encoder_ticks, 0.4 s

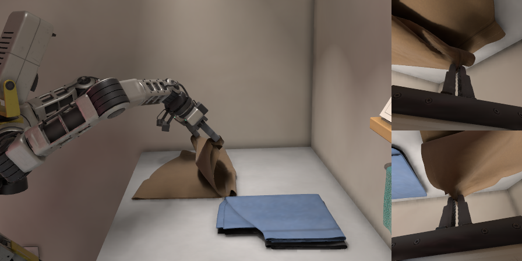R joints 125 24 -121 80 85 -59 67, 639 -156 962, 67 -9 -73, 14 99 0, 7. L joints 108 20 -121 50 -77 52 -151, 711 197 882, 57 -3 -82, 4 100 -1, 6. Torso joints 242. Base. Camera 61 -1490 1350, 35 90 -24, 93 -37 -4
3465,2322,667,2964,3011,1372,2807,7,3282,2270,675,2623,1173,2638,328,6,242,0,0,2048

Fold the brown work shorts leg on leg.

3464,2322,667,2961,3012,1372,2805,5,3280,2268,676,2618,1174,2639,326,8,242,-32,0,2060
